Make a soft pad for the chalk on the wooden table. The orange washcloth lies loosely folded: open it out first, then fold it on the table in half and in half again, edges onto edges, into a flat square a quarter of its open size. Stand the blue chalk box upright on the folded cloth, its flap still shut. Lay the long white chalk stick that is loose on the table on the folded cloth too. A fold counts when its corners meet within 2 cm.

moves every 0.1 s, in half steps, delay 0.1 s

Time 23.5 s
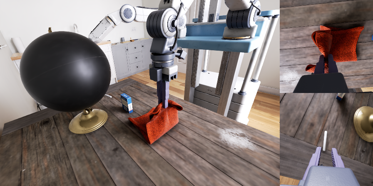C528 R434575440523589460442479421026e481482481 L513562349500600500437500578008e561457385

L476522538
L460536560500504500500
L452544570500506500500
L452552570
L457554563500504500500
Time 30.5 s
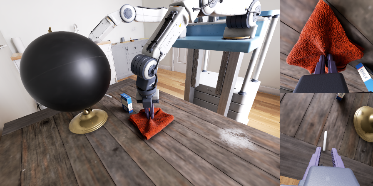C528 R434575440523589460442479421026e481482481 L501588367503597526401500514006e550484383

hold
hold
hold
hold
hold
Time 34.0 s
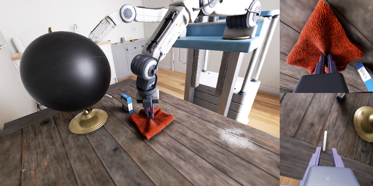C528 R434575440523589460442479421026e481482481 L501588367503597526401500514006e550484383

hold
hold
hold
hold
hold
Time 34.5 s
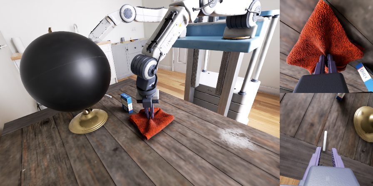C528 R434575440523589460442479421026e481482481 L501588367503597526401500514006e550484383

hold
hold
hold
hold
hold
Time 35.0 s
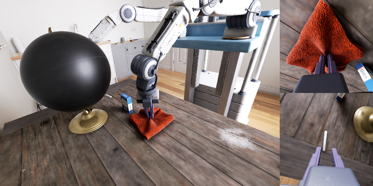C528 R434575440523589460442479421026e481482481 L501588367503597526401500514006e550484383

L501492506492500502500
L503484512482500502500
L502474518472500502500
L503470524464500504500
L504472528460500505500
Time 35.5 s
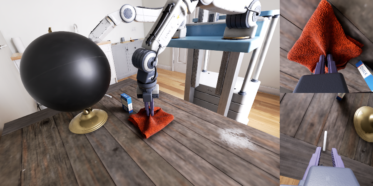C528 R434575440523589460442479421026e481482481 L502584369502599511401500514006e549473390

L505478532461502507500
L505484534460502505500
L505488534460500505500
L504492534460500505500
L504496534461500507500
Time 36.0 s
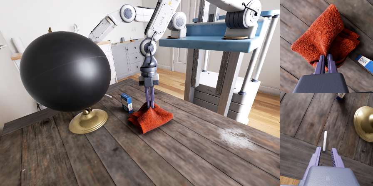C528 R434575440523589460442479421026e481482481 L503581377498598480401501514006e548461404

L504502536461500507500
L504508534461500507500
L502510528464500506500
L501508522470500505500
L501504512482500504500
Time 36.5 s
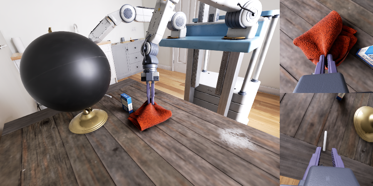C528 R434575440523589460442479421026e481482481 L504582384494588454401501514006e544462418

hold
hold
hold
hold
L500498492508500498500
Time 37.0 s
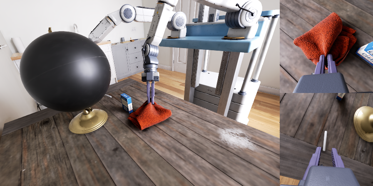C528 R434575440523589460442479421026e481482481 L504582384493587451401500514006e544463420

L498494484518498496500
L498490472530498495500
L496486464538500496500
L493490459542500495500
L492498455542500495500
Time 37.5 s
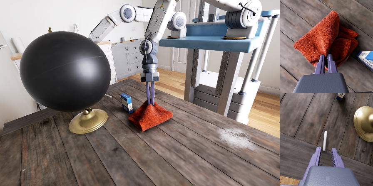C528 R434575440523589460442479421026e481482481 L503580378496595470401500513006e547460409

L492504455544500494500
L492510455544502494495
L493518459544502494500
L494526464542502497500
L495528470538500498500
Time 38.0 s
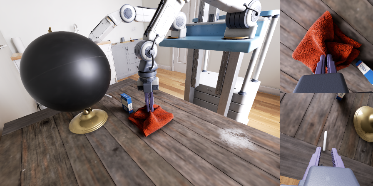C528 R434575440523589460442479421026e481482481 L502583368501600503401501514004e549470392

L495526479530500497500
L497518488518502498500
hold
hold
hold
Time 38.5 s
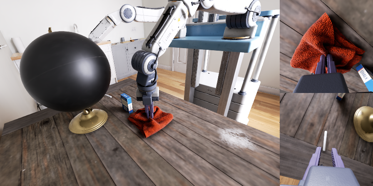C528 R434575440523589460442479421026e481482481 L501587365502599517401500515004e549480386

hold
L506486499496492501500
L510470500494486499500
L515458501490482500500
L515458503490482500500
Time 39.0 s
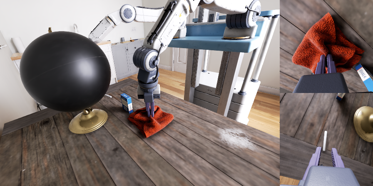C528 R434575439523589460442479421026e481482481 L503583365501599514400500508004e551474387

L513472503492486500500
hold
hold
hold
L500498500500500500510
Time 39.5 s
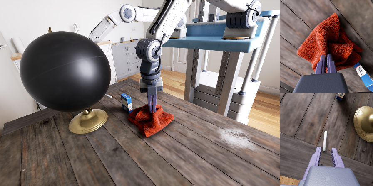C528 R434575440523589460442479421026e481482481 L504579366500599510400500502004e552468388

hold
hold
L500500500
hold
hold
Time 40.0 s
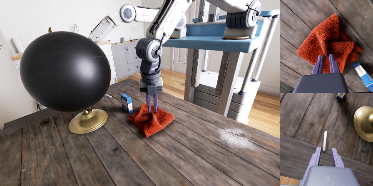C528 R434575440523589460442479421026e481482481 L504579366500599510400500502014e552468388

L500500500500500500486
hold
hold
hold
hold
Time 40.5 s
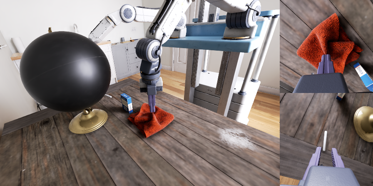C528 R434575440523589460442479421026e481482481 L504579366500599510400500502000e552468388

hold
L500500500500500500540
L500500500500500500540
L500500500500500500535
hold
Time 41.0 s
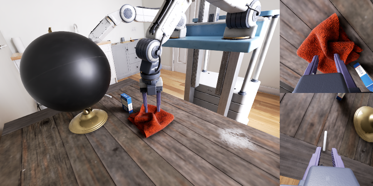C528 R434575440523589460442479421026e481482481 L504579366500599510400500502044e552468388

hold
hold
hold
hold
L499488506498524500500
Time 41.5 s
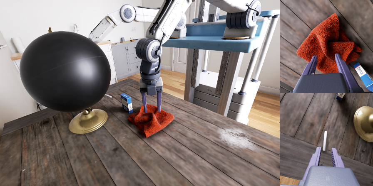C528 R434575440523589460442479421026e481482481 L504579366500599510400500502044e552469388

L499474515496550501500
L497464525495578503500
L495464532495596503500
L496476536495608503500
L492488537495612505500
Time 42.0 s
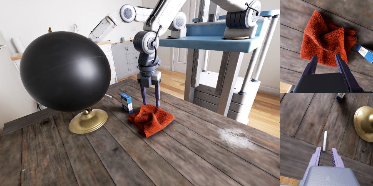C528 R434575440523589460442479421026e481482481 L503573371503600505417499556044e552463394

L492498537497614505500
L492500537497614507500
L492502537497614505500
L492504539497614505500
L492508539499614504500
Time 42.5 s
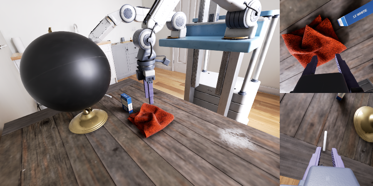C528 R434575440523589460442479421026e481482481 L501573379501600500491500600044e550460400

L492514539500614502497
L494516536500612502500
L493518534500610500500
L494514530500598500500
L495512526500580500500
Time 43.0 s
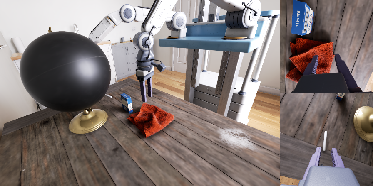C528 R434575440523589460442479421026e481482481 L500576387500600500569500572041e548460404

L497508515500548500500
L499504506500522500500
hold
hold
hold
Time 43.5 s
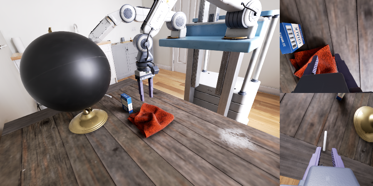C528 R434575440523589460442479421026e481482481 L500577389500600500583500556041e548461405

L502510500500492500500
L502520500500486500503
L504534499500478500500
L503540497500474500500
L503546497500478500500
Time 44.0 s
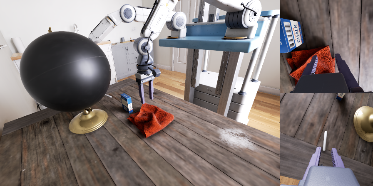C528 R434575440523589460442479421026e481482481 L500582389500600500576500565044e546464405

L502548498500486500500
L500546500
L500540500
L500526500
L500512500500500500489
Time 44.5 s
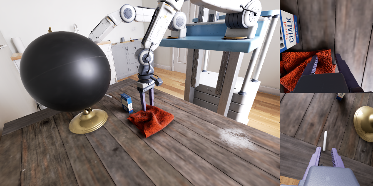C528 R434575440523589460442479421026e481482481 L500591389500600500572500570044e544471404

L500508500
L500508498502500500486
L500508498
L499508496502500498490
L499508496
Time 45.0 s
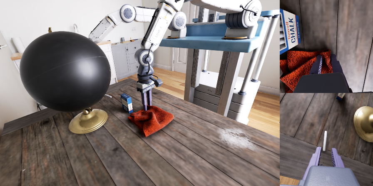C528 R434575440523589460442479421026e481482481 L499591388499600500572501570013e544471403

L499508496502502498493
L499508496500502500494
L499508496
L499508496
hold
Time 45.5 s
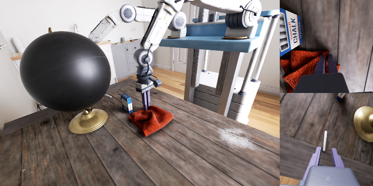C528 R434575440523589460442479421026e481482481 L498591388499600500572501569007e544472403

hold
hold
hold
hold
R521488495511504495503 L505482493502482498500
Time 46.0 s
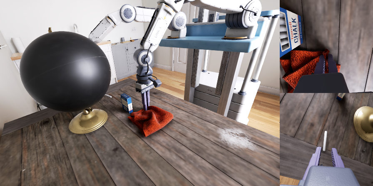C528 R434575440523589460442479421026e481482481 L498591387499600500572501569007e544472403

R549474491521510491505 L507454486502460498500
R580462482530514489500 L516424472500434500500
R598458478532516489500 L522406462500416500500
R606468470525514494500 L534408449500402500500
R607476466519512502504 L542420439500396500500
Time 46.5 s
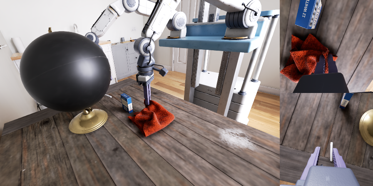C528 R450568435526593475434498425031e489465473 L502576381500600500530500595007e550460400

R605484466512508508500 L549432434500394500500
R602486463510508508500 L550438429500394498500
R599490459508508508500 L550444429500394498500
R594494454508508506503 L552454431500394498500
R589498449508508506500 L556468432500392500500
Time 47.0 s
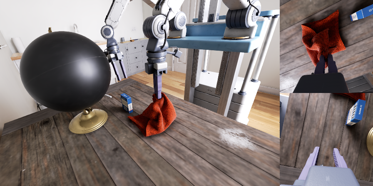C528 R473565427518597481429500430038e503449465 L513562365500600500451500587007e560450394

R581500443508508506500 L561482433500392500500
R576504436508508506500 L565496434500392500500
R571508431508506506503 L568506436500394498500
R566510428507506505500 L570512435500394498500
R565512426507506505500 L568514436498394498500
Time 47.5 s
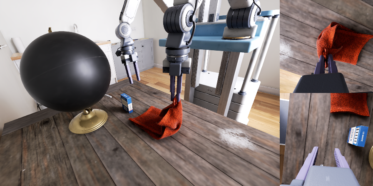C528 R490566413512598486425500434041e515446454 L527561351500600500403500523007e568448386

R564516418505508505500 L565516440498398500500
R566522411503506505500 L558516448500406500500
R562532402503504503500 L543514462500422500500
R555536399 L527514473500440500500
R545536410 L515512484498456500500
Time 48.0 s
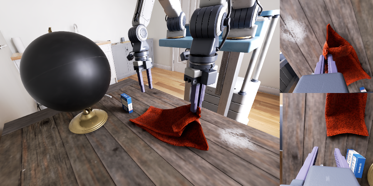C528 R504572392508599490422500437041e524454441 L539565340500600500410500457007e574449379

R537530426 L510510492500468500500
R522520454 L507504496500482500500
hold
hold
hold
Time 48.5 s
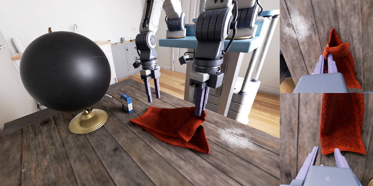C528 R509576382508599490422500437041e526460435 L540566339500600500417500444007e574450378

hold
hold
hold
hold
hold
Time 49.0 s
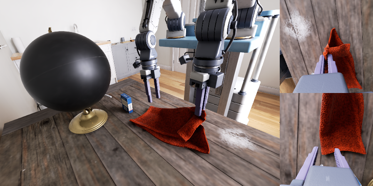C528 R508576383508599489422500437041e526460435 L540566339500600500417500445007e574450378

hold
R495520507505494503503
R492544512508488506500 L500500500500498500500
R491562514508486506500
R492566510506488507500
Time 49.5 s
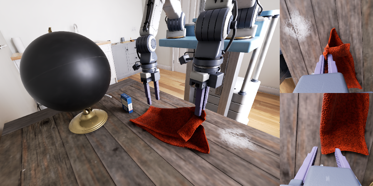C528 R507582384506600493426500433044e526464433 L540566339500600500417500444007e574450378

R495560507
R498552502
R500532500
R500516500500500500489
R500504498
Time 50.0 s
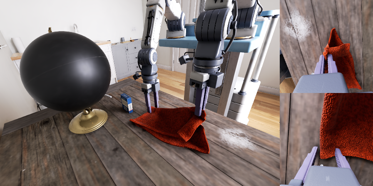C528 R507591385504600494428499431034e525471430 L540566339500600500417500444007e574450378

R498504498502500500488
R498504498
R498504498502500500490
R495504497
R495504497500500498494
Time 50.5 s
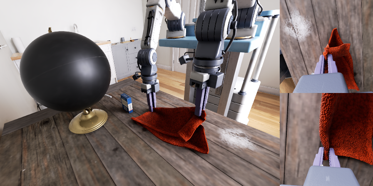C528 R506591384504600495428500431013e525472430 L540566339500600500417500444007e574450378

R495504497500500498494
R495504497
hold
hold
hold
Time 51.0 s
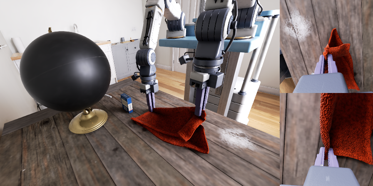C528 R505591383505600495428500430008e524473430 L540566339500600500417500444007e574450378

R500482500502502502500 L503492497500498500500
R500456502503506503500 L507482494500496500500
R502422502505508505500 L513468493500492500500
R505398503505510505500 L517460492500490500500
R509388504507510505500 L521454491500490500500
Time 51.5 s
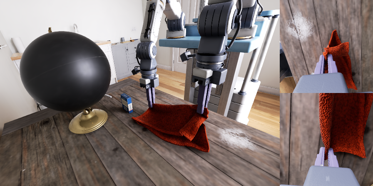C528 R505580383502600497425500433008e527465432 L542561338500600500419500441007e576447378

R514384507505510505500 L525452494500492500500
R519386512505506503500 L530450497500494498500
R524388517502504502500 L537450502
R534400525 L545452510
R545414535 L556458520500498500500
